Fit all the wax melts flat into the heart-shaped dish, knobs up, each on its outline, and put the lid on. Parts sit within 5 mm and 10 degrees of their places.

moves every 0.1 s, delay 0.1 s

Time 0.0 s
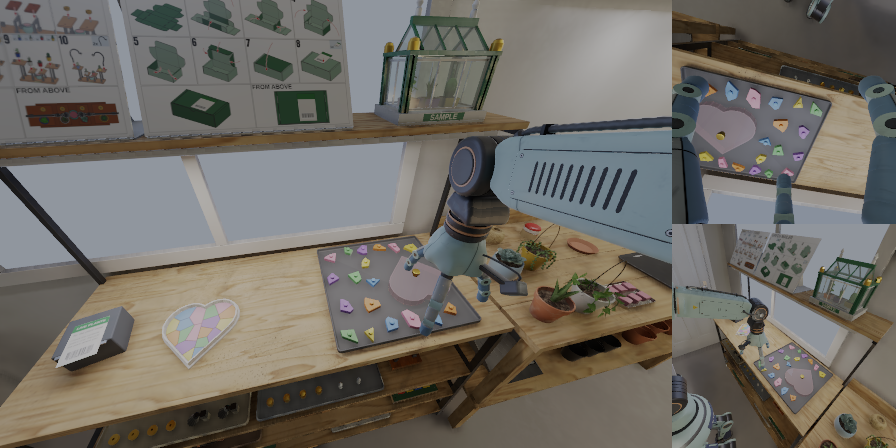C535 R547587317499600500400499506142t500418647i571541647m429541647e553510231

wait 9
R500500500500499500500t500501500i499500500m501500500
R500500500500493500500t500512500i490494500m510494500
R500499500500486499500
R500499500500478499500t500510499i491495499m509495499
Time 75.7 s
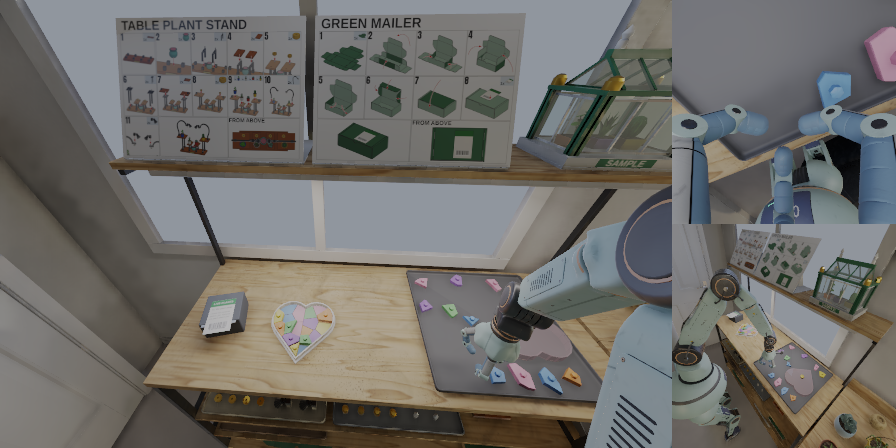C535 R602662318499600501532501405031t500476632i520511633m479511633e577526277

R532515493499521499500
R519513497499512499500
R508508499500505499500
R502504500
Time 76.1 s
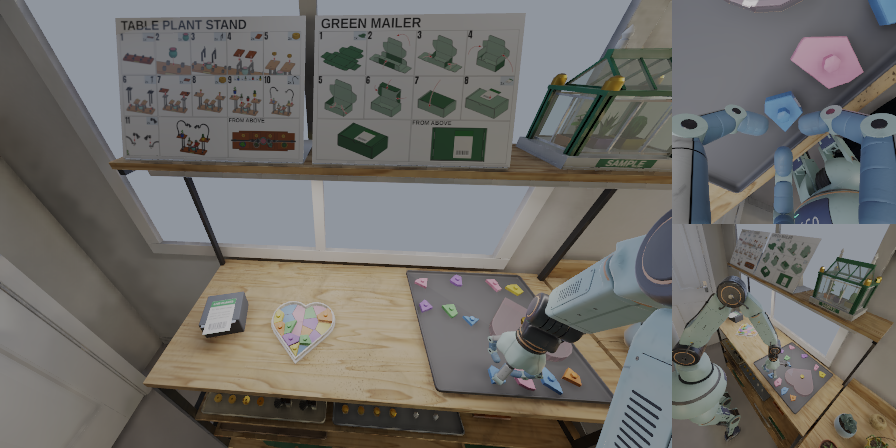C535 R611667315499600500511500401031t500476632i520511633m479511633e584530279

hold
hold
hold
R499504501500499500500t500506500i496498500m504498500
R499508502500498500500
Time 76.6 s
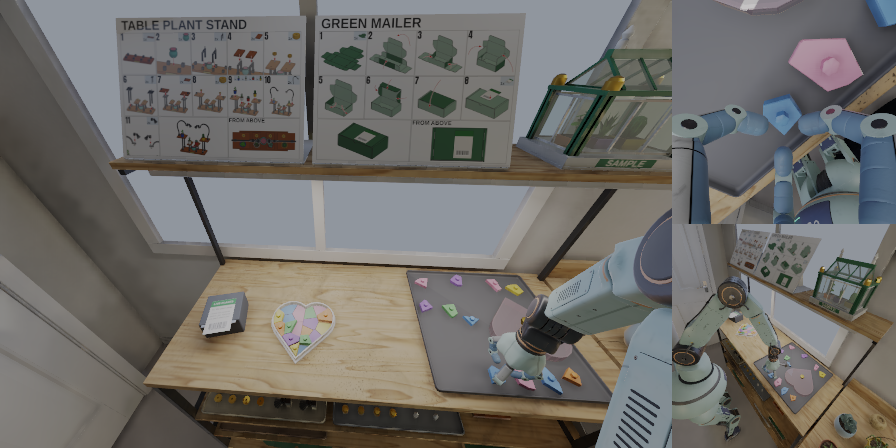C535 R611668316500600500511500401029t500477632i520511633m480511633e584531280

R500512503i495498500m505498500
R500513502t500503500i495498500m505498500
R500512501t500503500i496498500m504498500
R500509500t500503500i496497500m504497500
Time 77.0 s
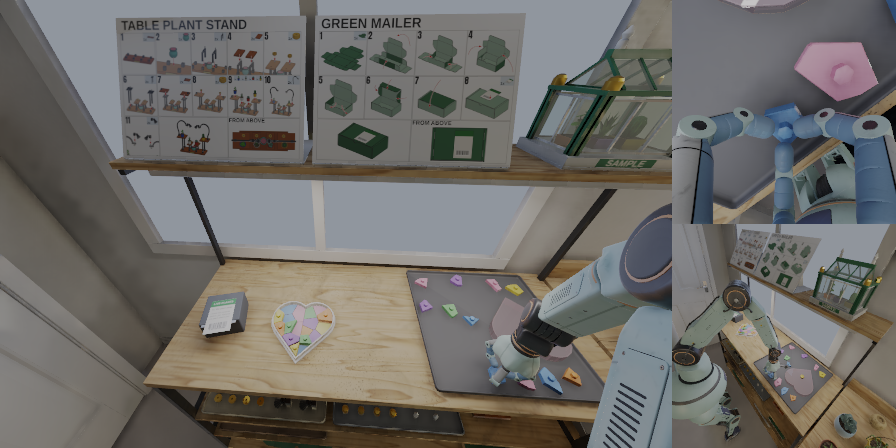C535 R611674316500600500513500401017t500483632i514508633m486509633e586534283

R499505500t500504500i496497500m504497500
Rt500504500i496497500m504497500
Rt500504500i500501500m499500500
Rt500502500m499501500
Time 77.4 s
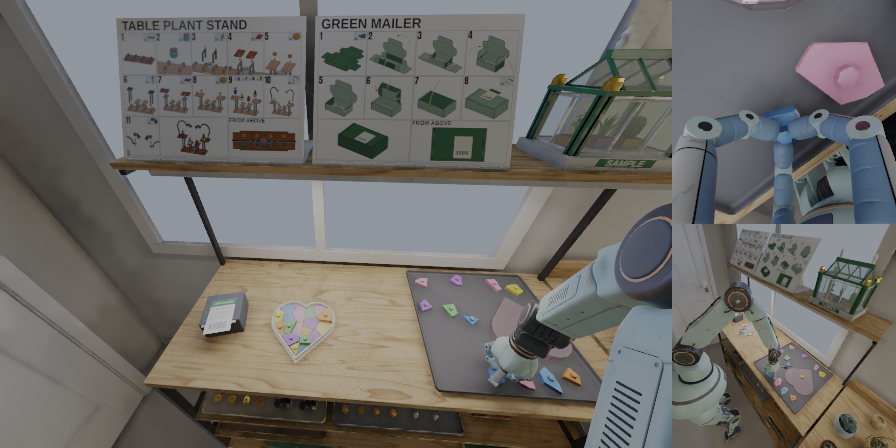C535 R611674316500600500513500401011t500487633i512506633m488506633e586535284

Rt500501499i496498498m504498498
Rt500503497i492495495m508495495
Rt500505496i490494493m511494493
Ri490495494m509495494
R500500500
R500496500i491496495m509496495
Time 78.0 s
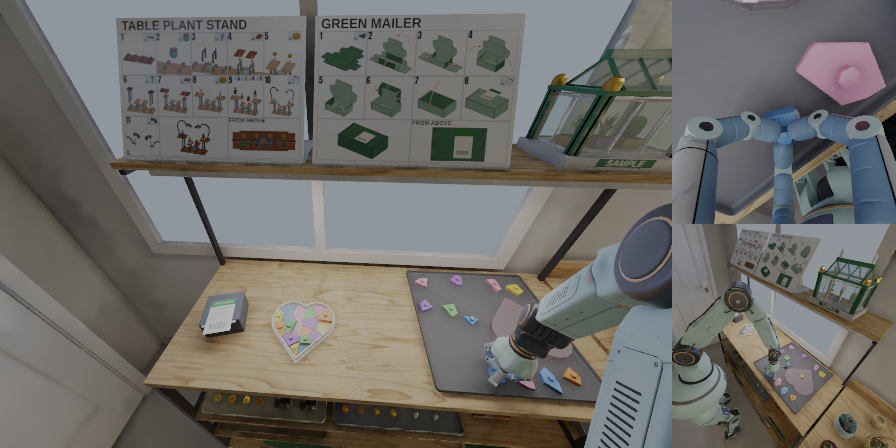C535 R611675316500600500513500401009t500488631i512506632m489506632e586535284

R499490500500499500500
R495477501500497500500
R487467504500495500500
R472468508500490500500
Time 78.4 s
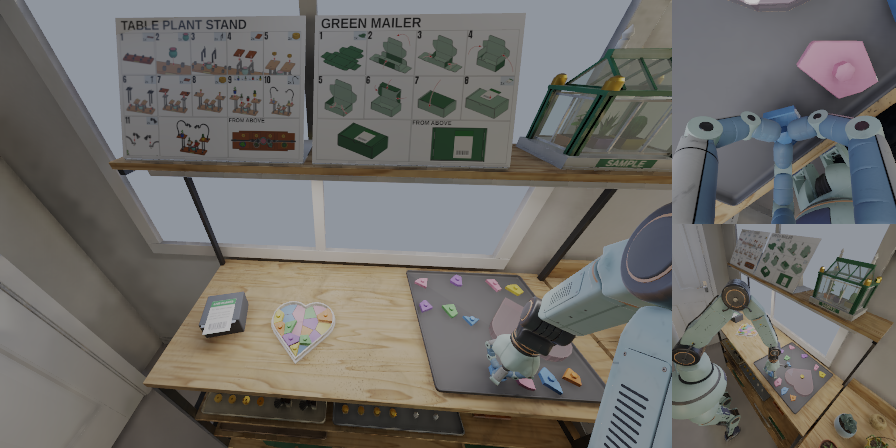C535 R609668317500600500516500401009t500488631i512506632m489506632e581529279

R458476512500483500500
R446487515500478500500
R437496517499475501500
R433500519499473501500
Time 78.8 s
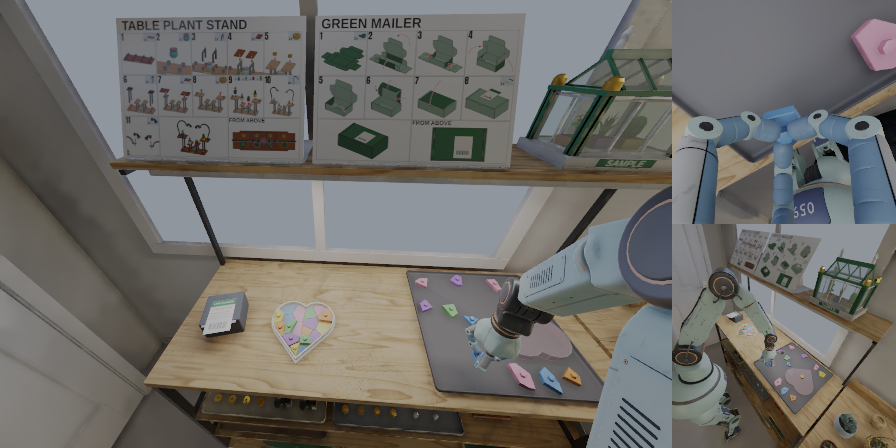C535 R590659322501600500542500409009t500488631i512506632m489506632e568524277

R432501519500473501500
R432500519500473501500
R432500519500473501500
R432501519500474501500
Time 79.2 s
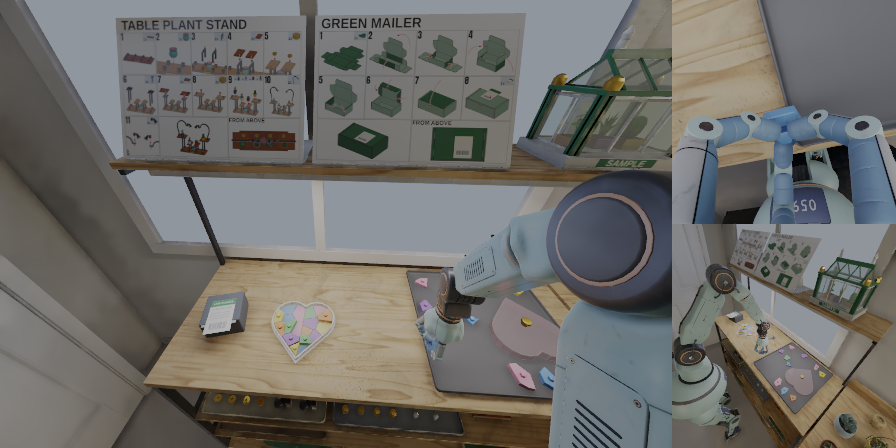C535 R560659330501600499575499434009t500488631i512506632m489506632e555525281

R431501519500473501500
R431500520500472501500
R432500520500473501500
R431501520500473502500
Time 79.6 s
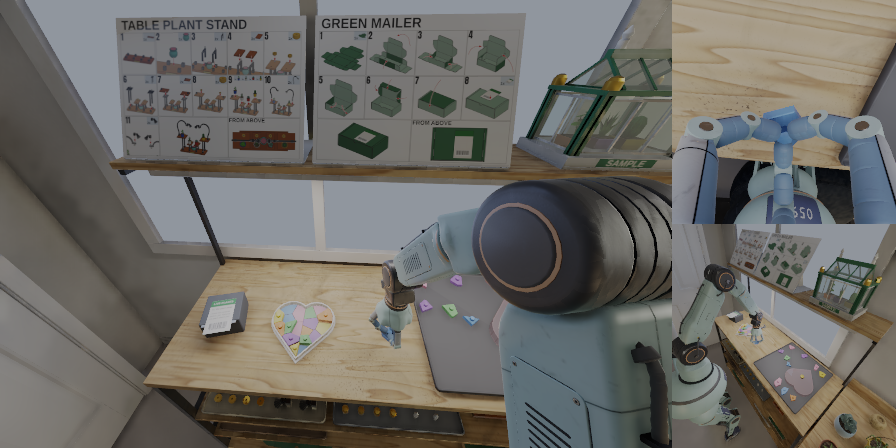C535 R530659338501600499595499469009t500488631i512506632m489506632e541529285

R432501520500473502500
R431501520500473501500
R431500519500473501500
R431500520500473501500t500504497i490496494m510497494
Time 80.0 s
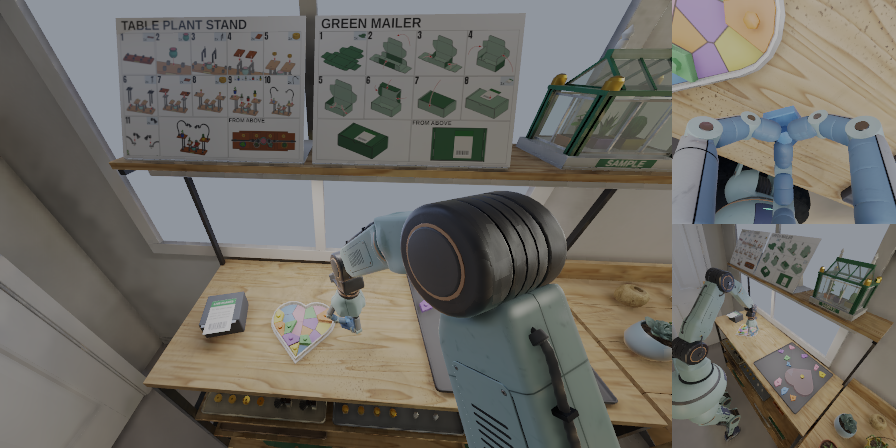C535 R499659346501600499600499510009t500488631i512506632m489506632e526538290

R433501520501473501500
R436505519501474501500
R439509517500476501500
R452516513500481501500
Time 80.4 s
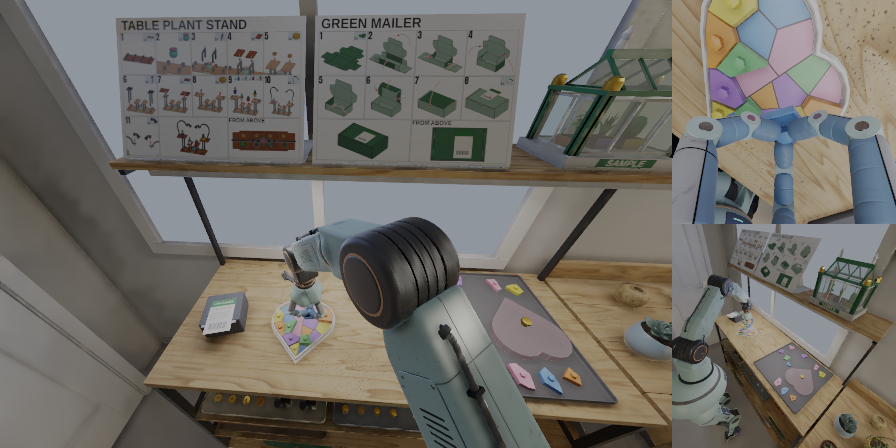C535 R471660354501600500588499548009t500488631i512506632m489506632e511552295

R466520510500487501500
R482516506501493501500
R493510503501497501500
R499505501
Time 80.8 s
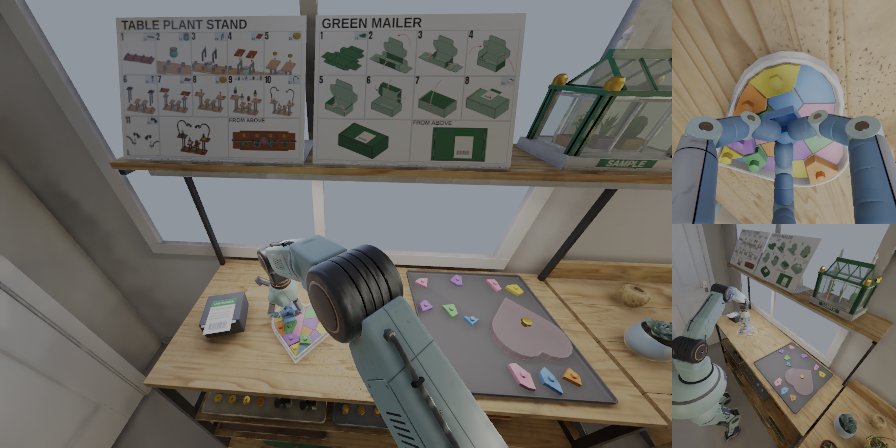C535 R458667357501600500578500562009t500488631i512506632m489506632e505561298

hold
hold
hold
R500501500
R500503501
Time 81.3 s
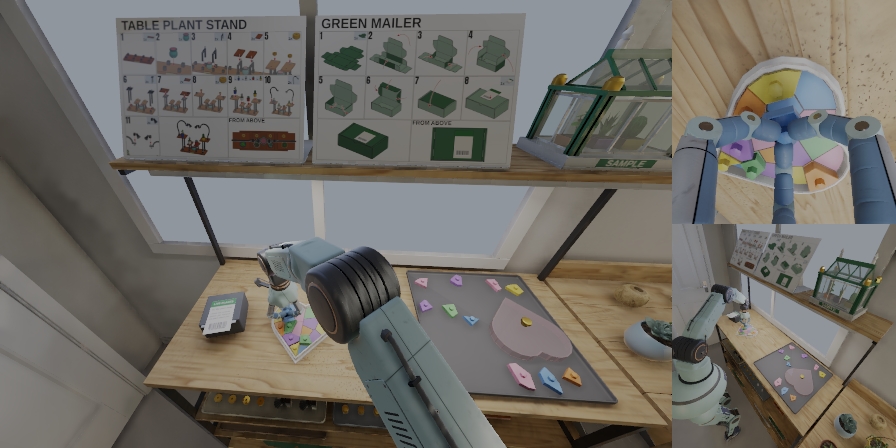C535 R458668357500600500578500562009t500488631i512506632m489506632e505562298

R500505501500501500500
R501505501
R501505501
R500506501
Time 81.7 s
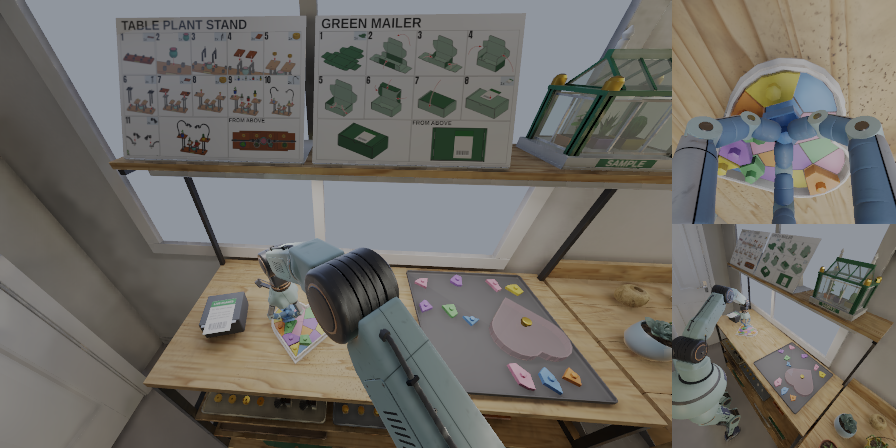C535 R458669358500600500579500562009t500488631i512506632m489506632e505563299

R500506500
R500505500
R500505500
R500505500
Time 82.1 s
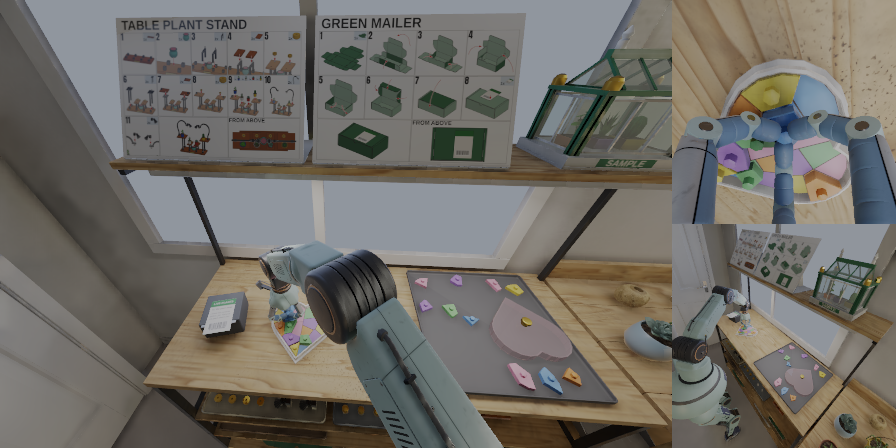C535 R458672358500600500579500562009t500488631i512506632m489506632e504564299

R500505500
R500506500
R500504500
R500502500
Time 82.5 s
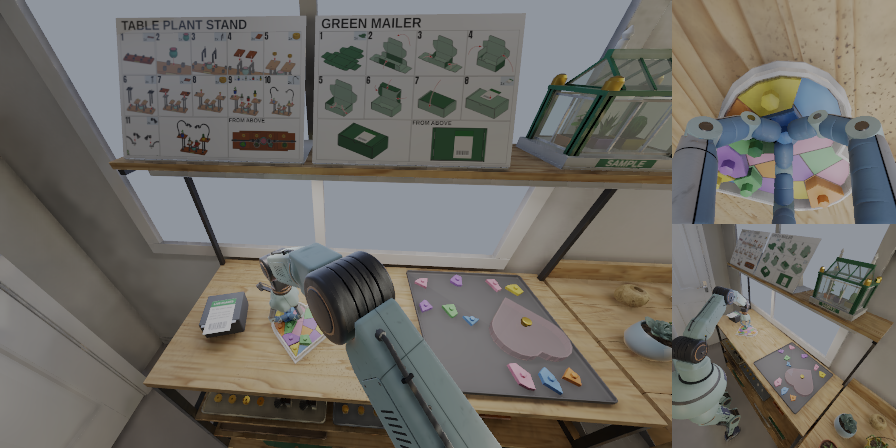C535 R458674358500600500579500562009t500488631i511506632m489506632e504566300

hold
hold
Rt500503498i492497495m507497495
R500500500t500501500i497499499m503499499
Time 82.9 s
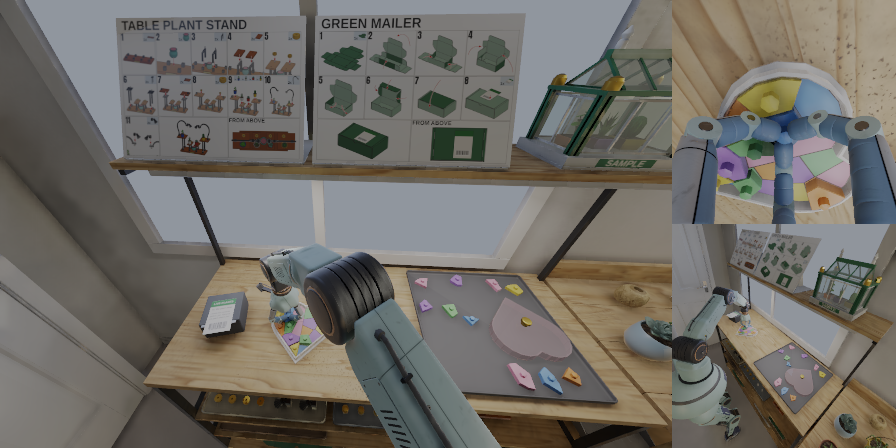C535 R458674358500600500579500562009t500488631i511506632m489506632e504566300

Rt500499500i501500500m499501500
R500499500t500497500i503502500m497502500
R500495500t500495500i504503500m496503500
R501489500500501500500t500489500i509506500m491506500
